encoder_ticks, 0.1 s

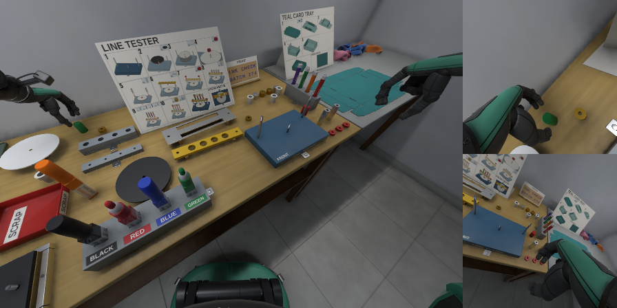R joints 123 93 -94 109 92 -70 5, 488 -417 201, -1 0 -100, 98 21 -1, 46, tips 15 16 124, 24 77 125, 6 77 126, -10 41 66, -22 39 59. L joints 99 66 -94 57 87 -48 9, 637 563 67, 0 -1 -100, -96 -26 0, 48, tips 15 -15 124, 23 -78 125, 7 -78 125, -10 -40 66, -21 -39 59. Torso joints 187. Base. Camera 168 -2 425, 62 -2 -78, -3 -100 1
3444,3104,974,3285,3092,1252,2102,46,15,16,124,24,77,125,6,77,126,-10,41,66,-22,39,59,3176,2795,983,2701,3040,1500,2152,48,15,-15,124,23,-78,125,7,-78,125,-10,-40,66,-21,-39,59,187,0,0,2048

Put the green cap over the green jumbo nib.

3444,3104,974,3285,3091,1252,2102,47,15,15,124,24,77,125,6,77,126,-10,41,65,-21,39,60,3167,2791,984,2694,3044,1507,2148,47,15,-15,124,23,-78,125,7,-78,125,-10,-40,65,-20,-39,58,187,0,0,2048
